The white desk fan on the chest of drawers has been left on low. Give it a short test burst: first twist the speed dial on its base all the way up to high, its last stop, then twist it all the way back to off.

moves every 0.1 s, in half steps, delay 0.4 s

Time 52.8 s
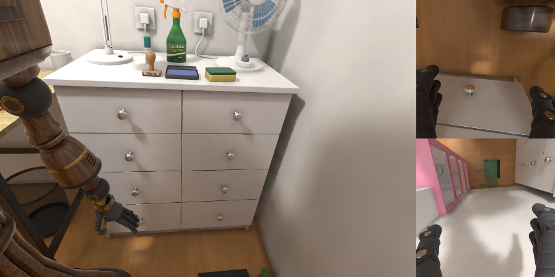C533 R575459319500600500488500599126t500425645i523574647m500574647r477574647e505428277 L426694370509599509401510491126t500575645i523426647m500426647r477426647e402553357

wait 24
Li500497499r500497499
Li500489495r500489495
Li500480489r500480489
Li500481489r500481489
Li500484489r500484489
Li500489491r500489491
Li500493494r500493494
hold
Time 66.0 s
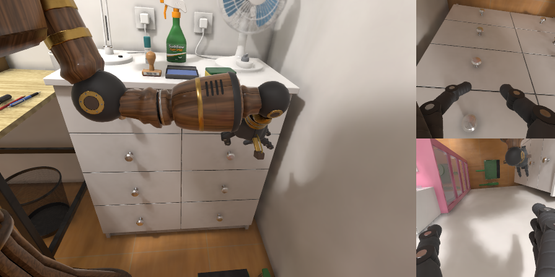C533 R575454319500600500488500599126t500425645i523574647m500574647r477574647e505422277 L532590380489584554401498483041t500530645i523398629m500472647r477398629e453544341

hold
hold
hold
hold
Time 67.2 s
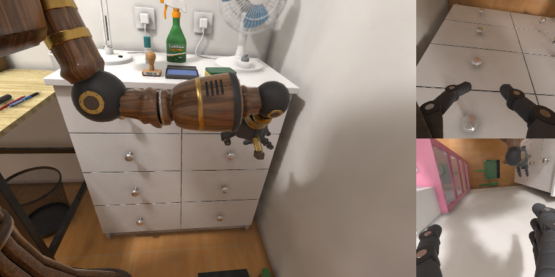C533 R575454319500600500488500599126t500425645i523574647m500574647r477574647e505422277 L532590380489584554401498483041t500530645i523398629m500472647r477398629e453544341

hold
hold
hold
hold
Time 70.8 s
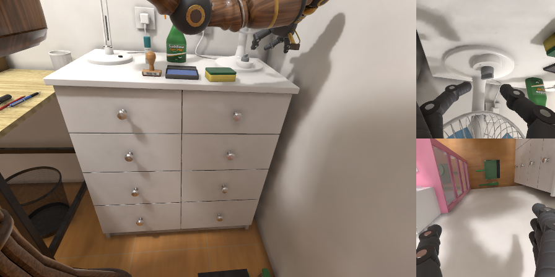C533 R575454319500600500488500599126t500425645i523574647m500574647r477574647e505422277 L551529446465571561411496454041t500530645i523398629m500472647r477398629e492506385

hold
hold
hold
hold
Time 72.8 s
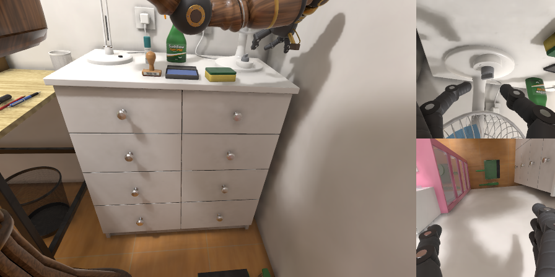C533 R576454319500600500488500599126t500425645i523574647m500574647r477574647e505422277 L551529446465571561411496454041t500530645i523398629m500472647r477398629e492506385

hold
hold
hold
hold
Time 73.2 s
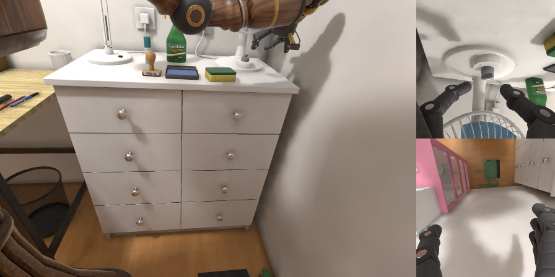C533 R576454319500600500488500599126t500425645i523574647m500574647r477574647e505422277 L551529446465571561411496454041t500530645i523398629m500472647r477398629e492506385

hold
hold
hold
hold
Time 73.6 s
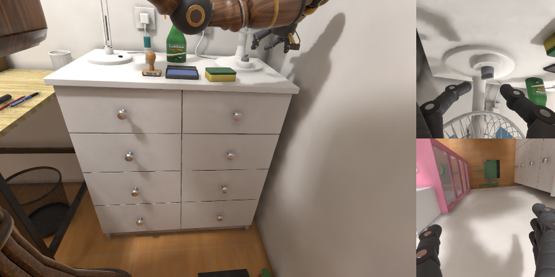C533 R576454319500600500488500599126t500425645i523574647m500574647r477574647e505422277 L551529446465571561411496454041t500530645i523398629m500472647r477398629e492506385

hold
hold
hold
hold
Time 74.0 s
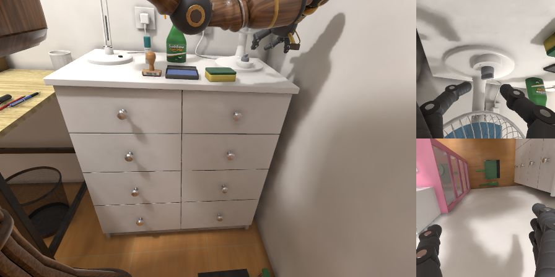C533 R576454319500600500488500599126t500425645i523574647m500574647r477574647e505422277 L551529446465571561411496454041t500530645i523398629m500472647r477398629e492506385

hold
L492510513502492498500
L483522527503482496500
L479530541503474494500
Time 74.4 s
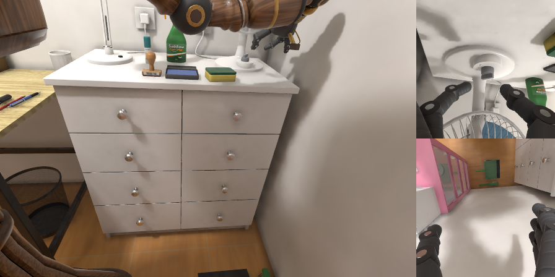C533 R576454319500600500488500599126t500425645i523574647m500574647r477574647e505422277 L551529446465571561411496454041t500530645i523398629m500472647r477398629e492506385

L476534546503470492500
L476532544503472492500
L480528535503476492500
L484520524503480494500
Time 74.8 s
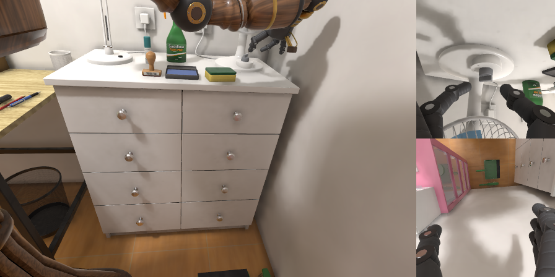C533 R575454319500600500488500599126t500425645i523574647m500574647r477574647e505422277 L549533450461570559416498446041t500530645i523398629m500472647r477398629e492504386

L487514514503486496500
L495508507
hold
L500498500
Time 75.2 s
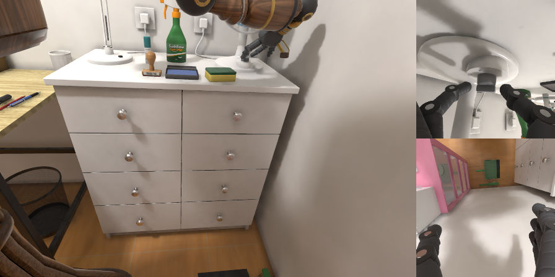C533 R576454319500600500488500599126t500425645i523574647m500574647r477574647e505422277 L544540459452571552429504430041t500530645i523398629m500472647r477398629e494496392

hold
hold
hold
hold
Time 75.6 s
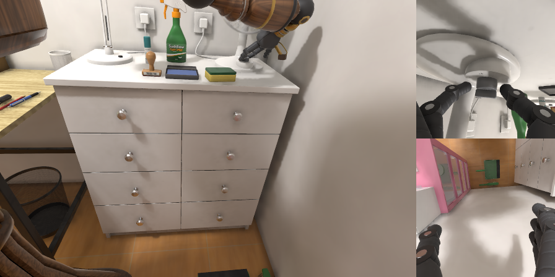C533 R576454319500600500488500599126t500425645i523574647m500574647r477574647e505422277 L543541460451571550432505427041t500530645i523398629m500472647r477398629e495492393

hold
L498500502500496500500t500495500m500506500
L496502501
L498500500500498500500t500495500m500506500
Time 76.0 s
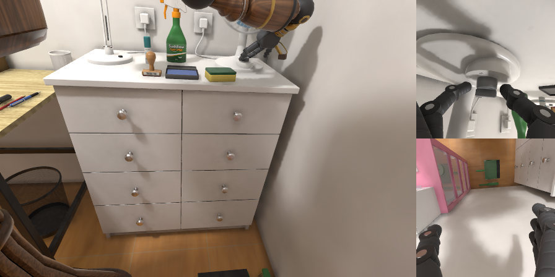C533 R575454319500600500488500599126t500425645i523574647m500574647r477574647e505422277 L543541460451571550432505427041t500530645i523398629m500472647r477398629e495492393

Lt500495500m500506500
Lt500495500m500506500
L500498500t500495500m500503500
Lt500497499m500505498
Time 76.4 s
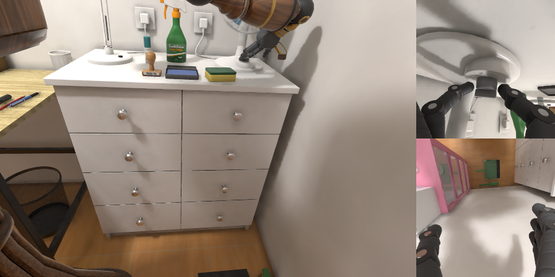C533 R576454319500600500488500599126t500425645i523574647m500574647r477574647e505422277 L542542460450571549434505425033t500527645i523398629m500476647r477398629e495490393

Lt500495498i500505504m500510496r500505504
L500500500500504500500t500492497i500506505m500514495r500506505
L498498500500512500500i500506505r500506505
L498498498498522502500t500491497i500506505r500506505
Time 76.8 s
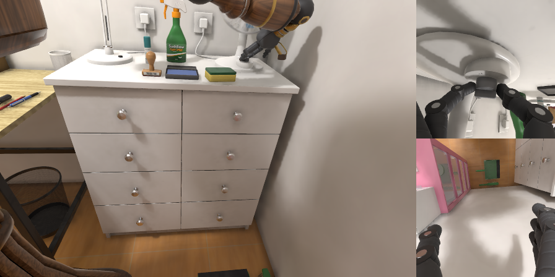C533 R575454319500600500488500599126t500425645i523574647m500574647r477574647e505422277 L542542460450571549434505425027t500524645i523398629m500479647r477398629e496490393

L498498498497530504500i500506505r500506505
L496498497499538504500i500507505r500507505
L497498495499544506500i500507504r500507504
L497498495499546508500
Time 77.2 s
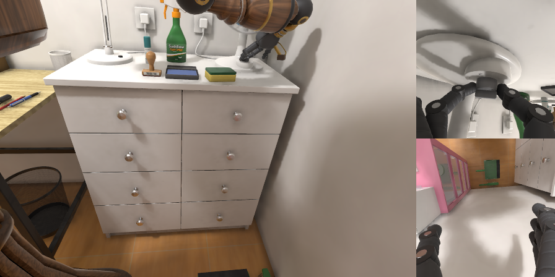C533 R576454319500600500488500599126t500425645i523574647m500574647r477574647e505422277 L542542460453571552429505430025t500523645i523403634m500481647r477403634e493495393

L494498497499546506500i500505503r500505503
L494498497499546506500i500507504r500507504
L494498497499546506500
L494498497499546506500
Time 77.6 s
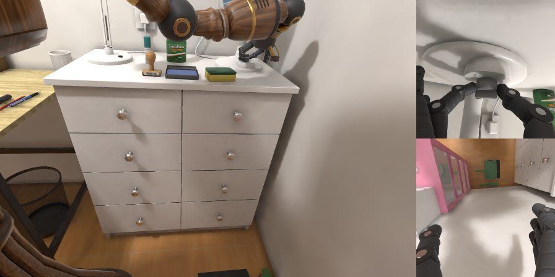C533 R576454319500600500488500599126t500425645i523574647m500574647r477574647e505422277 L542542460468571563411501454025t500524645i523412640m500481646r477412640e483511393

L494498497501546508500
L494498499501546508500
L494498499501546506500
L494498499503546507500
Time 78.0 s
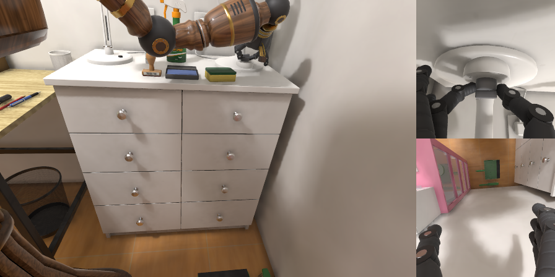C533 R576454319500600500488500599126t500425645i523574647m500574647r477574647e505422277 L542542460490570570401497489025t500524645i523419644m500481646r477419644e470522396

L494500501503546507500
L496500501501544506500
L496498501501538504500
L496500501501528504500
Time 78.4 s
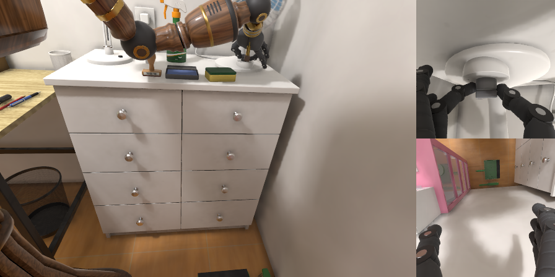C533 R576454319500600500488500599126t500425645i523574647m500574647r477574647e505422277 L541542460512569571403492525026t500524645i523419644m500480646r477419644e456527402

L496500499502520502500
L498498500502512502500
hold
hold
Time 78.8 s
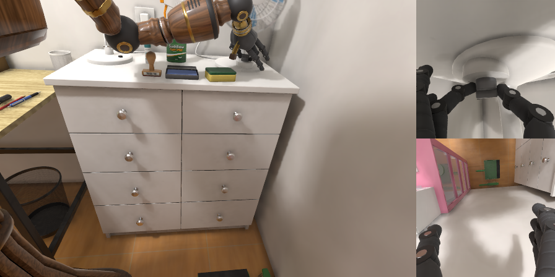C533 R575454319500600500488500599126t500425645i523574647m500574647r477574647e505422277 L541542460531569565416488553026t500524645i523419644m500480646r477419644e442525411

hold
hold
hold
hold
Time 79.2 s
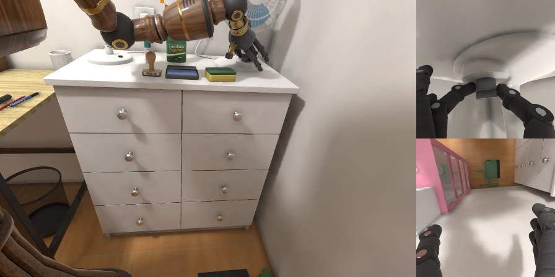C533 R575454319500600500488500599126t500425645i523574647m500574647r477574647e505422277 L541542460535569563420487559026t500524645i523419644m500480647r477419644e438523414

hold
L500496498500490500500
L500496498498478498500
L502498498498468498500
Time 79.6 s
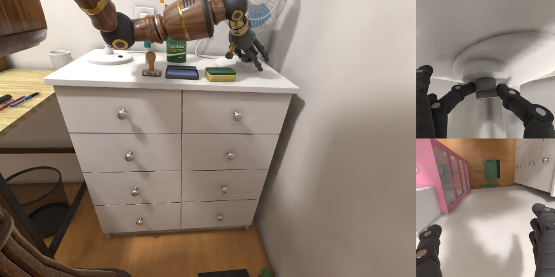C533 R575454319500600500488500599126t500425645i523574647m500574647r477574647e505422277 L541542460535569563420487559026t500524645i523419644m500480647r477419644e438523414

L504498499499458496500
L504498499499454496500
L504498501499452496500
L504498501499452494500
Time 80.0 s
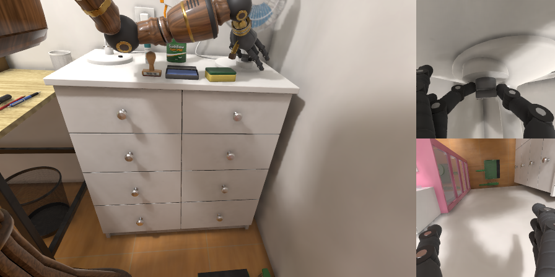C533 R575454319500600500488500599126t500425645i523574647m500574647r477574647e505422277 L541542460529569566414489549026t500524645i523419644m500480647r477419644e441525411

L504496499501454494500i500502500m500512496r500502500
L504496501501454494500m500513496
L504498501499454494500t500490497i500502501r500502501
L504496501501454494500
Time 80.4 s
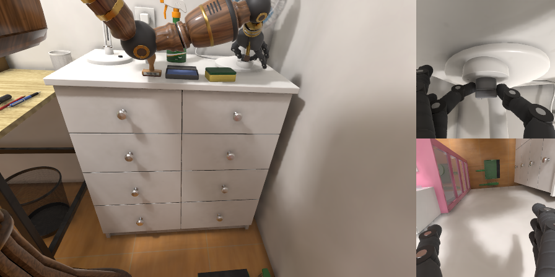C533 R576454319500600500488500599126t500425645i523574647m500574647r477574647e505422277 L541542460507570571402493516026t500524645i523419644m500480647r477419644e456526402

L504496501501452494500
L504496503501452494500
L502496502501454494500
L502496502503456492500
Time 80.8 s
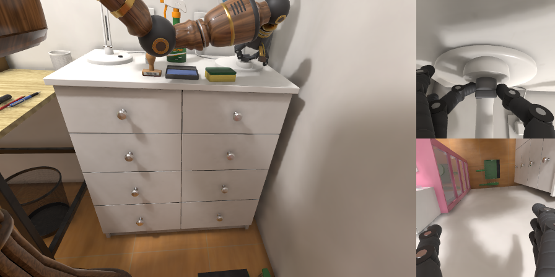C533 R576454319500600500488500599126t500425645i523574647m500574647r477574647e505422277 L542542460484570569402497480026t500523645i523422645m500480647r477422645e470522396

L503496505503456494500
L502496502503464494500
L500496502503474494500
L500496502501482496500
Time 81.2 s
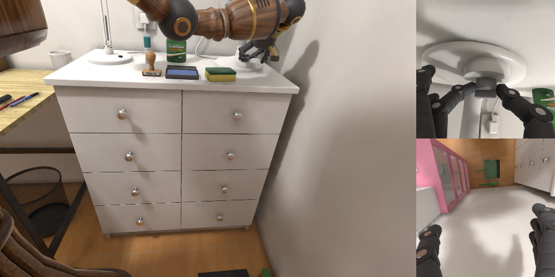C533 R576454319500600500488500599126t500425645i523574647m500574647r477574647e505422277 L542542460463571560416501446025t500523645i523422645m500480647r477422645e483511393

L500496502500490498500
hold
hold
hold
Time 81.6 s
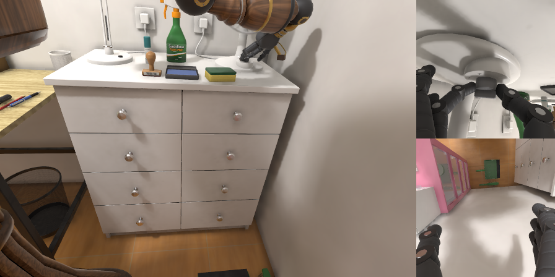C533 R576454319500600500488500599126t500425645i523574647m500574647r477574647e505422277 L542542460451571551432505427025t500523644i523422645m500480647r477422645e493496393

hold
Lt500495499m500509497
L500496500500502500500t500499500m500502500
L498496500500504500500t500501500m500499500
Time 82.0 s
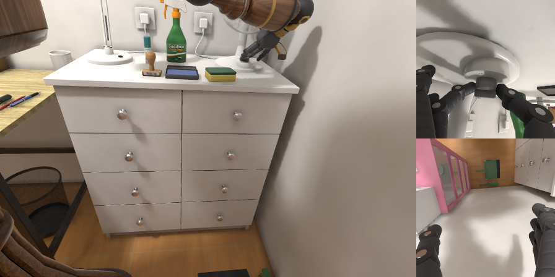C533 R576454319500600500488500599126t500425645i523574647m500574647r477574647e505422277 L542542460450571549434505425025t500523644i523422645m500480647r477422645e495490393

L498498500500504500500t500502500m500497500
L498500500500508500500t500503499m500497499
L500500500500514502500t500505499i500495498m500494499r500495498
L498502498499526504500t500505500i500486492r500486492
